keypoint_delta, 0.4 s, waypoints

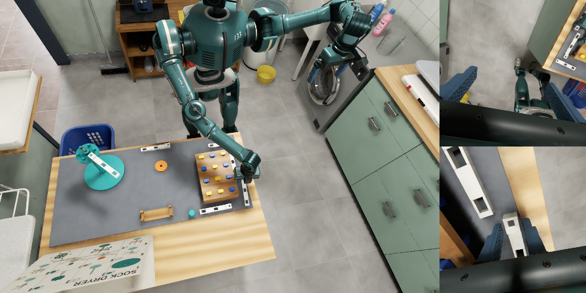R 191 1048 404, 0 100 0, 99 0 10, 33. L 439 608 656, 0 100 0, -95 0 -31, 110. Base. Camera 1070, 6 87 49, 100 -7 0

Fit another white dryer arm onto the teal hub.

R501499500530500504466501497 L500500500 B500500500
